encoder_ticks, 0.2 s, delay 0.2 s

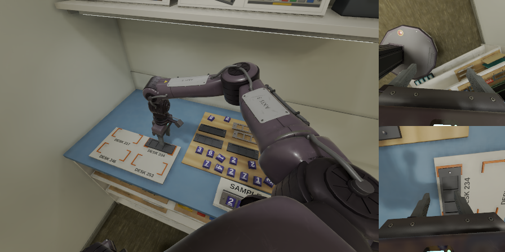R joints 91 31 -109 70 -72 7 96, 578 -216 61, 1 0 -100, -57 82 0, 52. L joints -33 9 -19 138 -40 -106 -26, 240 122 30, 7 9 -99, 99 7 7, 110. Torso joints 709. Base. Head -34 46. Camera 121 -45 641, 57 -39 -72, -57 -82 0
3084,2398,805,2845,1231,2124,3139,52,1674,2145,1826,3618,1598,841,1747,110,709,0,0,2048,1656,2572

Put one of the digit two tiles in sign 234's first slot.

3115,2551,768,2888,1261,2133,3052,43,1674,2143,1826,3620,1599,838,1745,110,708,0,0,2048,1656,2572
